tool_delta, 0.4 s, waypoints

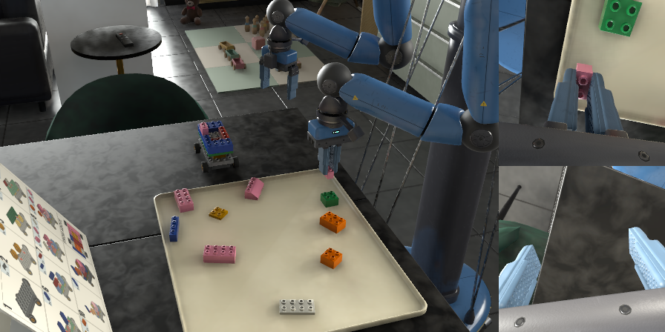R 76 702 1529, -1 100 0, 70 1 -71, 94. L 180 734 1155, 0 100 0, -95 0 -32, 14. Base. Camera 1542, -1 53 85, 100 1 0

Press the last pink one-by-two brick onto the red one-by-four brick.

R500499500 L392591467500499503486 B500500500
